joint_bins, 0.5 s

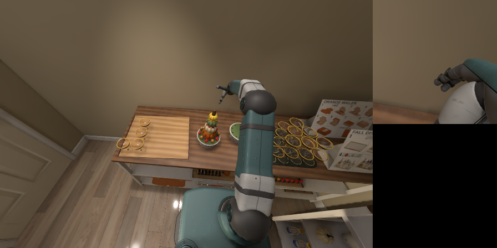R joints 3 49 71 19 23, 803 -17 252, 12 23 -97, 93 -36 3, 96, tips 15 -10 124, 22 103 125, 4 104 125. Torso joints 671. Base. Camera 16 181 858, 63 6 -77, 10 -100 0

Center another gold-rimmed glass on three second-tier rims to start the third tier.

95 132 127 129 112 255 128 128 128 128 128 128 128 128 128 128 128 128 128
